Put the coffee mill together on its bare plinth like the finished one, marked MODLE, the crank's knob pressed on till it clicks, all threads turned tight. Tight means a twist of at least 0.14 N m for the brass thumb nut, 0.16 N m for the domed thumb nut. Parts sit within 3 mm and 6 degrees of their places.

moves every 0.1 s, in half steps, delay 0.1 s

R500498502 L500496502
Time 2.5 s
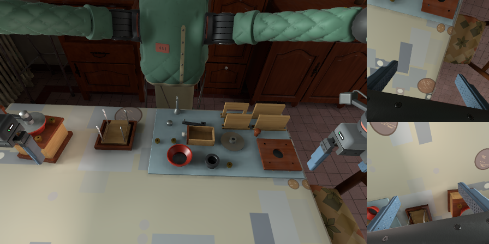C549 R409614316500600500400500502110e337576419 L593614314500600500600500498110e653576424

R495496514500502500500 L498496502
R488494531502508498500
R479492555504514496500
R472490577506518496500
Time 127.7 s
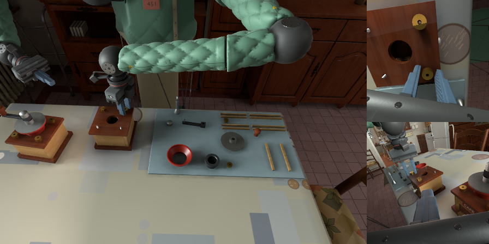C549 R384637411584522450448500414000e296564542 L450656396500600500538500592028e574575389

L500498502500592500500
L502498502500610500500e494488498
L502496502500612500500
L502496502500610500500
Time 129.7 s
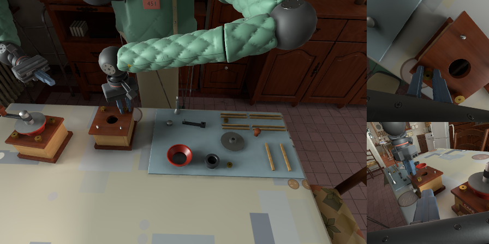C549 R384637411584522450448500414000e296564542 L450656396500600500406500465018e571564389

L502496502500610500500
L502496502500610500500e492494498
L502496502500608500500
L502498504500608500500
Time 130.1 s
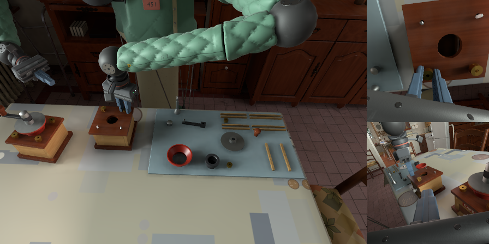C549 R384636411584522450448500414000e296564542 L450656396500600500411500546018e570563389

L502498504500608500500e492498500
L502496502500612500500
L502496502500602500500
L502496502500564500500e494498498
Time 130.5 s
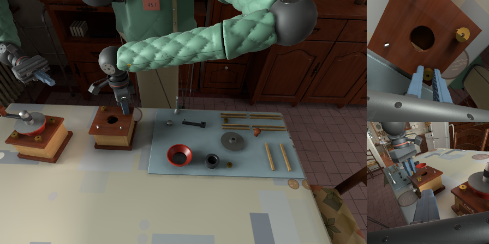C549 R384637411584522450448500414000e296565542 L450656396500600500473500596018e570562389

hold
hold
L500496502500500500500
hold
L500496502500500500518
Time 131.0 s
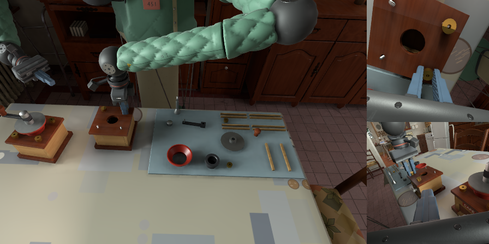C549 R384637411584522450448500414000e296564542 L450656396500600500491500600018e570561389

hold
hold
hold
L504496502
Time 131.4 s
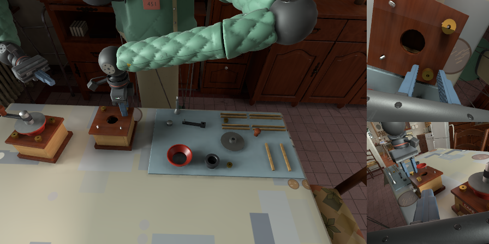C549 R384637411584522450448500414000e296564542 L450656396500600500491500600036e570561389

L506480500500496500500
L510466499500492500500
L518464497500486500500
L527470491500478500500
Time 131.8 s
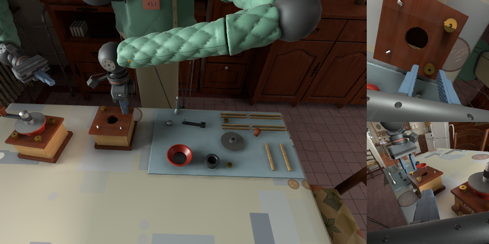C549 R384637411584522450448500414000e296564542 L452651395500600500487500599036e571559390

L535476486500470500500
L543486482500462500500e537490512
L553498479500454500500e543496514
L564506473500446500500e553500519
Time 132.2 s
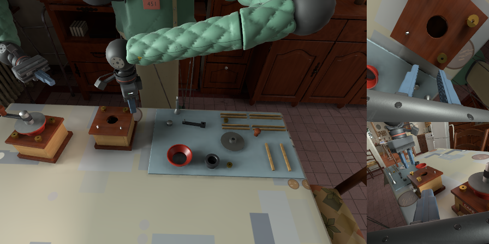C549 R384636411584522450448500414000e296564542 L460648392500600500462500593036e579556392

L574512470500436500500
L580514466498430500500
L584516464498424500500
L586518465500424500500e563514529
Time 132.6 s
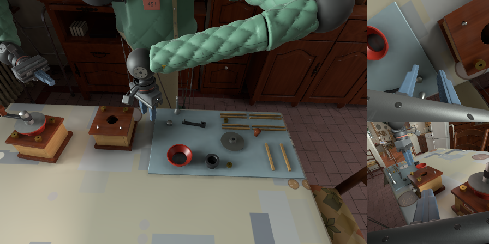C549 R384637411584522450448500414000e296564542 L476651384500600500422500563036e594556398

L586518465500424500500e560510531
L584518462500424500500e560508533
L586518463500424500500
L588518463500424500500
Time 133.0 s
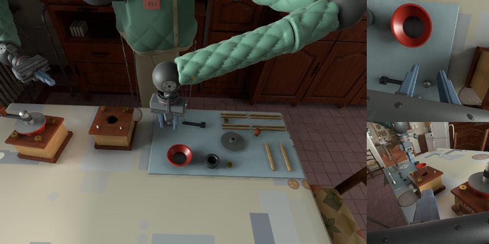C549 R384637411584522450448500414000e296564542 L495655376500600500400500509036e609559406

L584518464500426500500
L586518465500424498500e546512533
L586518463500424498500e538508530
L582516464500426500500e540512532
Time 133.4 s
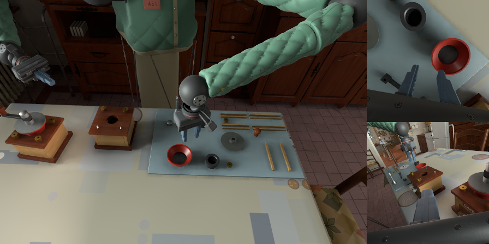C549 R384636411584522450448500414000e296564542 L514660367500600500412500453036e621562414

L586518465498424500500e538516532
L588516463498424500500e536514532
L584518462500426500500e531516528
L582518466500428500500e527516525
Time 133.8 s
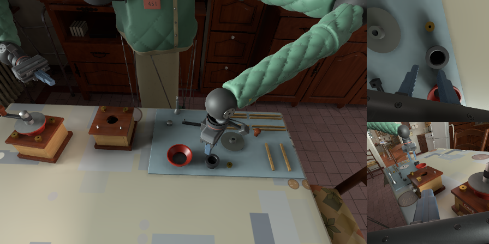C549 R384637411584522450448500414000e296564542 L532664359499600500451500413036e631564422

L572514472500438498500
L557516477500448498500
L535518486500468500500
L520518493500482500500
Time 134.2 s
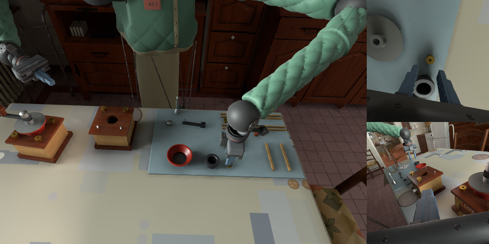C549 R384637411584522450448500414000e296564542 L546669352500600500493500400036e636567428

L508508498
hold
L500498502
hold
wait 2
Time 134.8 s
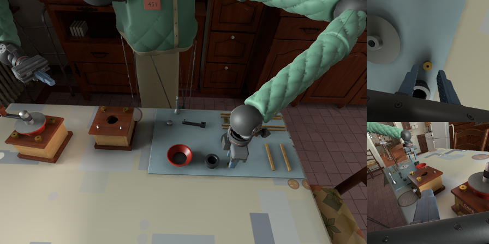C549 R384637411584522450448500414000e296564542 L548671352500600500498500400036e637569428

L502516502
L504534504
L504536504e491518489
L502528502
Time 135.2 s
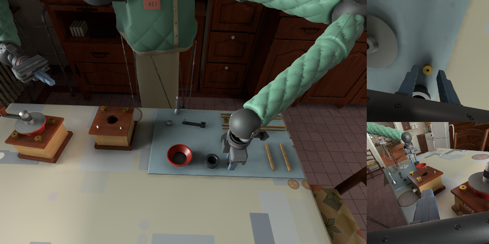C549 R384637411584522450448500414000e296564542 L548676352500600501498501400036e637572428

L500512502
hold
hold
L502498502498500500473
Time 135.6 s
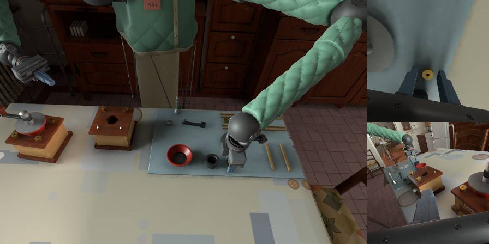C549 R384637411584522450448500414000e296565542 L548679352500600500498500400036e636573427

hold
hold
hold
hold
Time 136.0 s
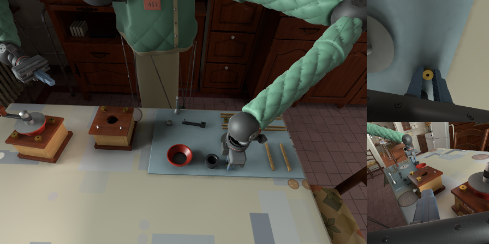C549 R384637411584522450448500414000e296565542 L548679352500600500498500400019e636573427

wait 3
L498476502500498500500
L494456504500494500500
L486446505500486500500
L475446509500478502500e490476491
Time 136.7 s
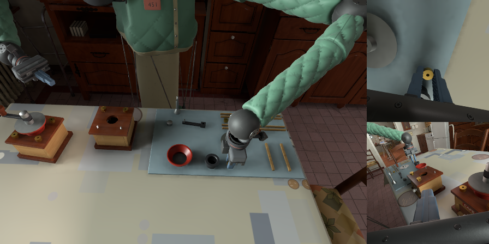C549 R384637411584522450448500414000e296565542 L547675352500600500500500400018e636571428

L463452512500472502500
L455460514500464500500
L449470513502456500500
L439472515500450500500e468492468
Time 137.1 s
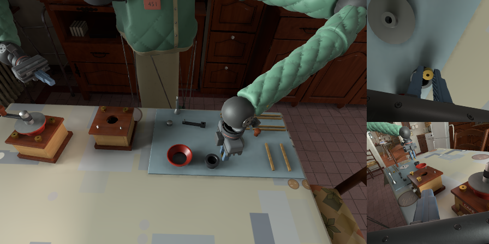C549 R384637412584522450448500414000e296564542 L540665354500600499521500402018e634566426

L429478520500442500500e462490464
L421480522500434500500e456494460
L411480523500426502500e448496455
L407480525500422502500e442494453
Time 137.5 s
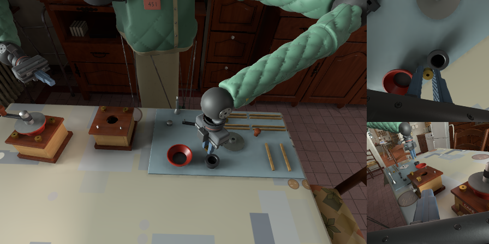C549 R384637411584522450448500414000e296564542 L524660358500600500561500421018e627564419

L407480525500422500500e440498453
L409480523500422500500e434498452
L405482525500420502500e428496452
L407480523500422502500e430496456
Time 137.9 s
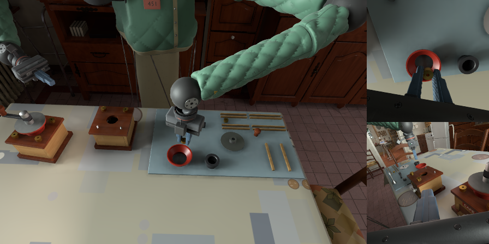C549 R384637411584522450448500414000e296564542 L503656363500600500595500468018e614562409

L407480525500422502500e424500456
L409480525500422500500e422498458
L407480525500420500500e420496460
L407482525500422502500e420496464
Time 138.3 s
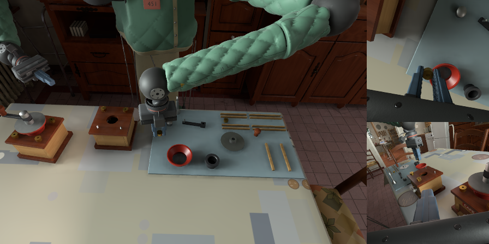C549 R384636411584522450448500414000e296564542 L482653367500600500596500527018e598560400

L405480525500422502500
L409480523500422500500
L421484522500432500500
L431484518500442502500
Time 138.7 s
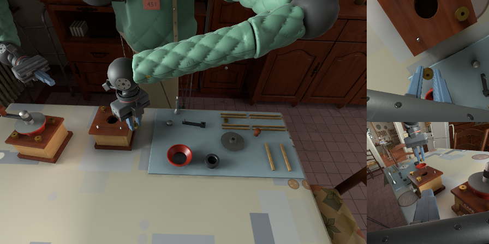C549 R384637411584522450448500414000e296564542 L462649372500600500565500576018e581559393

L453488513500458502500
L471492510500472500500e462496490
L488494507
L496496504498496500500
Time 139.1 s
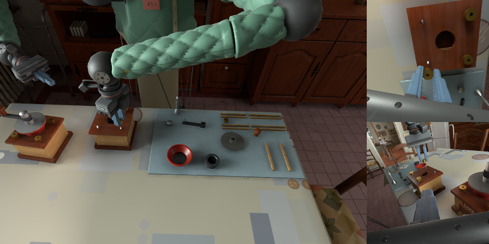C549 R384637411584522450448500414000e296564542 L450647375500600500536500593018e571558390

hold
hold
L502508502
L504520502
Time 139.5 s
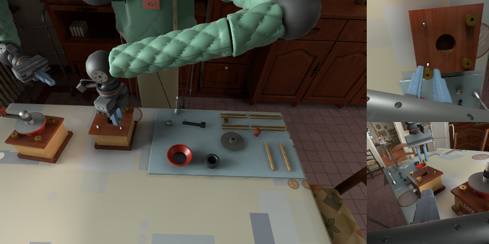C549 R384637411584522450448500414000e296564542 L449647375500600500535500594018e570557389

L504524502
L502524502
L502522502
L502518502
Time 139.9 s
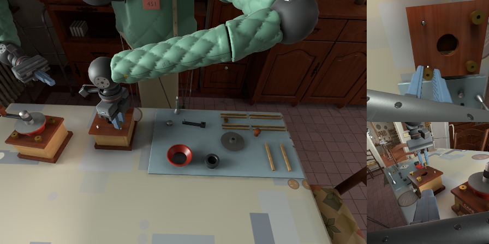C549 R384637411584522450448500414000e296564542 L450652375500600500535500594018e570561389

L502508502
hold
hold
L502498502500546500500e490504497
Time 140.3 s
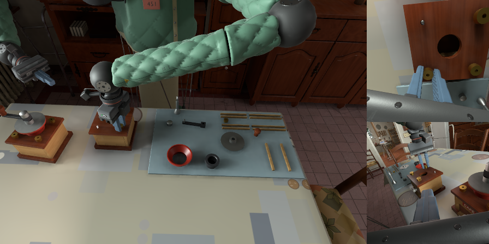C549 R384637411584522450448500414000e296564542 L450655375500600500535500594018e570563389

L502498502500590500500
L502498502500606500500e492508498
L502498502500608500500
L502498502500606500500e490506497
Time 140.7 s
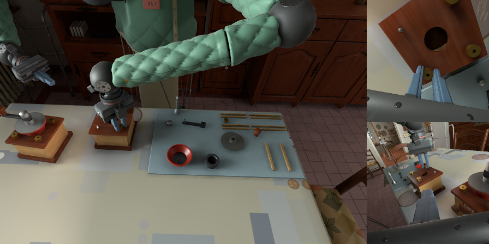C549 R384637411584522450448500414000e296564542 L450655375500600500578500563018e570563389

L502498502500606500500
L502498502500608500500e490506497
L502498502500608500500
L502498502498608500500e490506497
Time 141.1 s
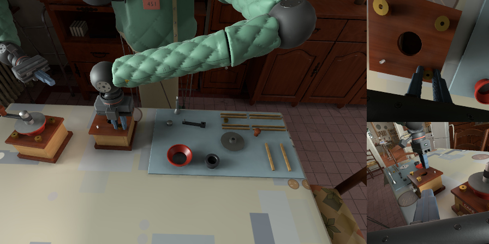C549 R384637411584522450448500414000e296564542 L450655375500600500599500487018e570563389

L502498502500608500500
L502498502500604500500e490504497
L502498502498606500500
L502498502498606500500e488506497
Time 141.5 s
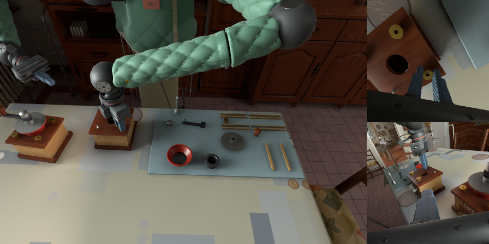C549 R384637411584522450448500414000e296564542 L450655375500600500559500419018e570564389

L502498502500606500500
L502498502500606500500e490504497
L502498502498608500500
L502498502498606500500e490504497
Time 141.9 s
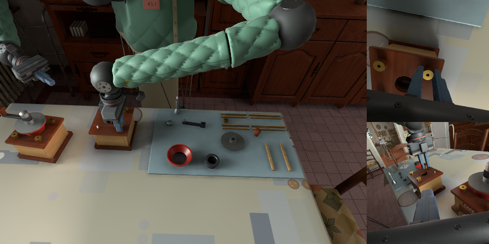C549 R384637411584522450448500414000e296564542 L450655375500600500482500402018e571564389

L502498502498606500500
L502498502498606500500e488504497
L502498502500606500500
L502498502500606500500e490506497
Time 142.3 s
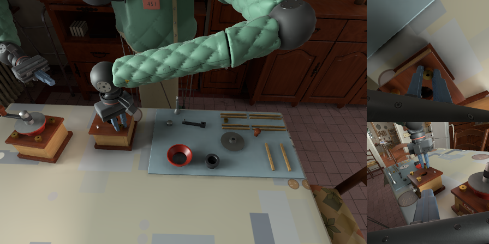C549 R384637411584522450448500414000e296564542 L450655375500600500416500445018e570564389

L502498502498606500500
L502498502498606500500e490506497
L502498502500608500500
L502498502500606500500e490504497
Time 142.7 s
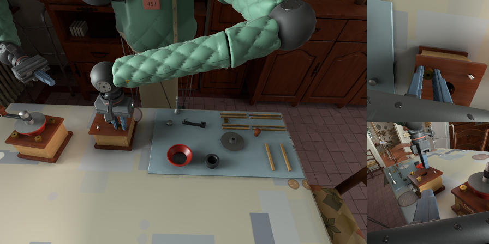C549 R384637411584522450448500414000e296564542 L450655375500600500403500523018e571565389

L502498502500608500500
L502498502498606500500e488504497
L502498502498600500500
L502498502500562500500
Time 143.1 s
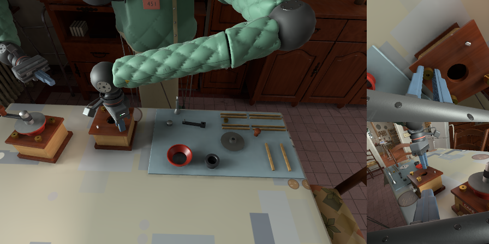C549 R384637411584522450448500414000e296564542 L450655375500600500448500586018e571565389

L502498502500522500500
hold
hold
L502498502500454500510e488498497
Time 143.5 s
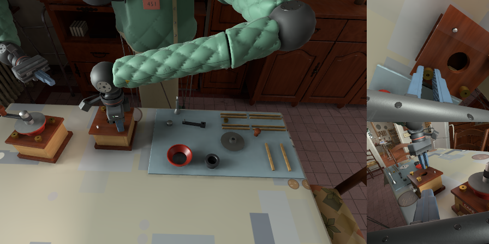C549 R384637411584522450448500414000e296564542 L450655375500600500474500597018e571565389

L502498502500408500500
L500498502500392500500
L500498502500392500500e490502497
L502496502500392500500
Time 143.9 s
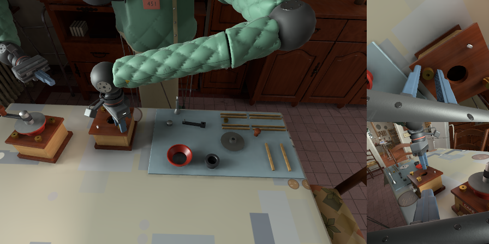C549 R384637411584522450448500414000e296564542 L450656375500600500428500569028e571565389

L502496502500392500500e490502497
L502498502500390500500
L502498502500392500500e488502497
L502498502500392500500
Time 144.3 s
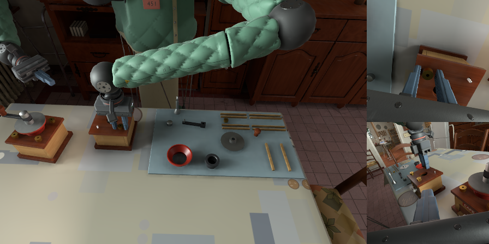C549 R384636411584522450448500414000e296564542 L450655375500600500400500493028e571565389

L500496502500388500500e490504497
L502496502500390500500
L502496502500392500500e490502497
L502498504500390500500
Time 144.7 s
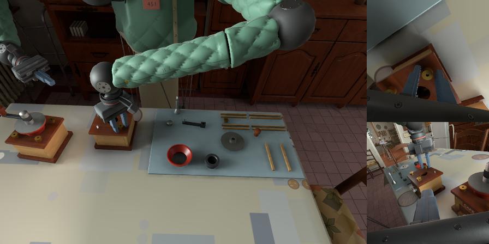C549 R384637411584522450448500414000e296564542 L450655375500600500437500422028e570565389

L500498502500392500500e490502497
L502498502500390500500
L502496502500390500500e490502497
L502498502500392500500
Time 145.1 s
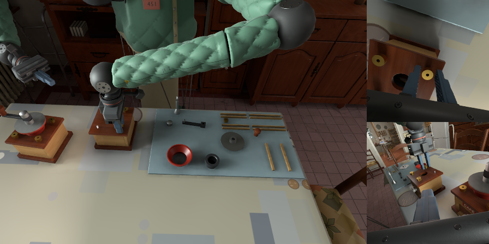C549 R384637411584522450448500414000e296564542 L450656375500600500515500401028e570564389

L502496502500390500500e490502497
L502498504500390502500
L500496502498390502500e494498500
L502498502500392500500
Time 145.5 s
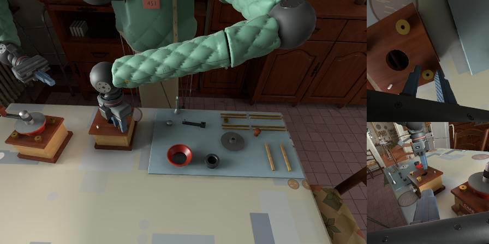C549 R384637411584522450448500414000e296564542 L450655375500600500583500444028e570564389

L502496502500392500500e490502497
L502496502500390500500
L502498502500390500500e494500498
L502500502500390500500
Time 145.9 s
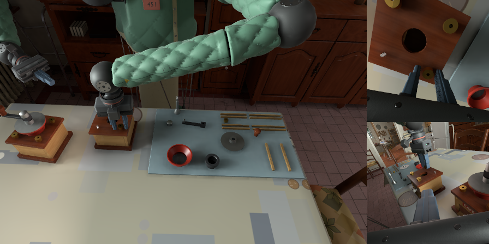C549 R384636411584522450448500414000e296564542 L450655375500600500597500523028e570563389

L500496502500392500500e492502498
L500498504500392502500
L502496502500396502500e492502498
L502498502500436500500
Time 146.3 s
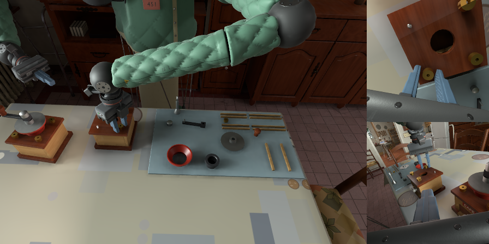C549 R384637411584522450448500414000e296564542 L450655375500600500549500587028e570563389

hold
L502498504500498500500
L502496502
L502496502500508500486
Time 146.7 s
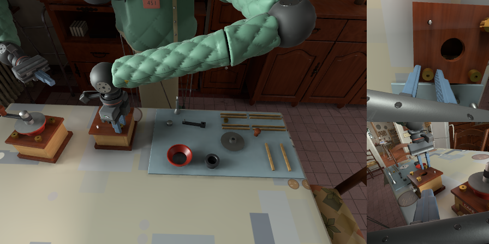C549 R384637411584522450448500414000e296564542 L450656375500600500522500598028e570563389

L502498502500546500500
L500498502498586500500e494506498
L502498502498604500500
L502496502500610500500e490504497
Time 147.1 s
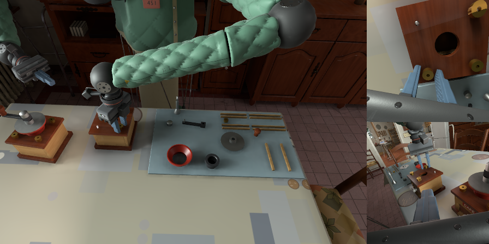C549 R384637411584522450448500414000e296564542 L450656375500600500553500585027e570563389

L502496502500608500500
L502496502500610500500e490504497
L502496502500610500495
L502496502500610500500e490504497
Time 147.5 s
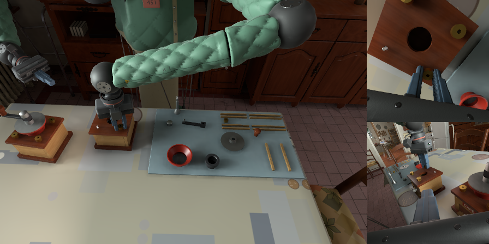C549 R384637411584522450448500414000e296564542 L450656375500600500598500518019e570563389

L502496502500610500500
L502496502500610500500e490504497
L502496502498610500500
L502496502498610500500e490504497
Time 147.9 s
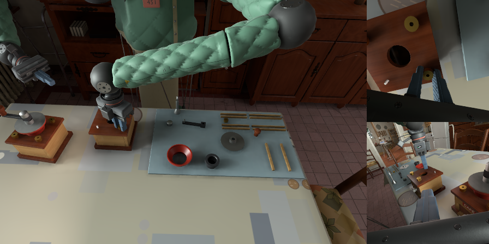C549 R384637411584522450448500414000e296563542 L450656375500600500580500440019e570563389

L502496502500610500500
L500496502500610500500e488504497
L500496502500610500500
L502496502498608500500e490504497
